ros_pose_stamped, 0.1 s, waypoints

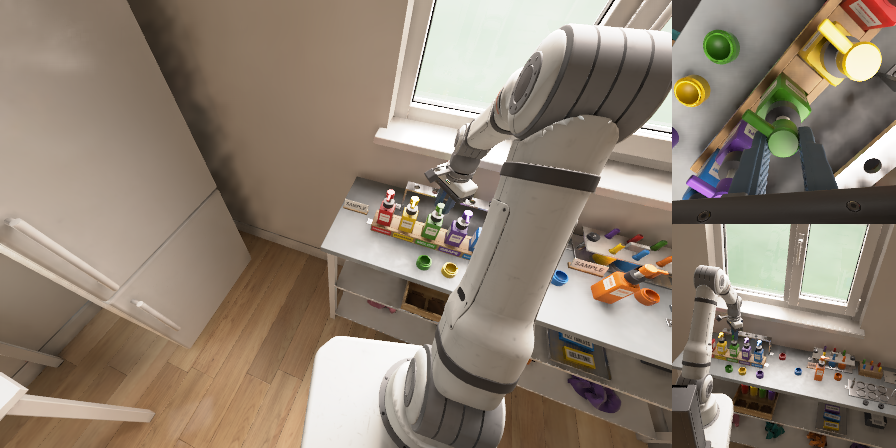R 559 -91 163, -1 1 -100, 86 51 0, 23. Base. Camera -2 159 750, 61 7 -79, 12 -99 0
pose: {position: {x: 0.5586, y: -0.0912, z: 0.1634}, orientation: {x: -0.493, y: -0.870, z: -0.002, w: 0.004}}
gripper: {position: 0.0233}
base: {forward: 0.0000, left: 0.0000, turn_left: 0.000}

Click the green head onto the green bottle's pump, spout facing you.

pose: {position: {x: 0.5585, y: -0.0912, z: 0.1639}, orientation: {x: -0.493, y: -0.870, z: -0.002, w: 0.004}}
gripper: {position: 0.0633}
base: {forward: -0.0005, left: 0.0000, turn_left: 0.000}
